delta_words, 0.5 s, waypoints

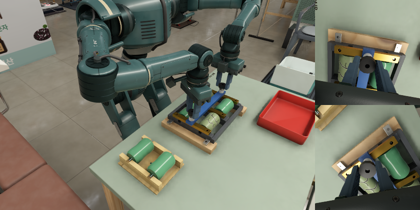R 119 489 574, 0 100 0, -42 0 91, 31. L 265 489 745, 0 100 0, 73 0 -69, 30. Base. Camera 600, 0 62 78, 100 1 0

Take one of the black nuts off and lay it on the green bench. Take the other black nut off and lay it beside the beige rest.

R left 28 up 17 near 19 cw 5 close 7 L right 8 up 17 away 34 cw 3 close 6 B500500500
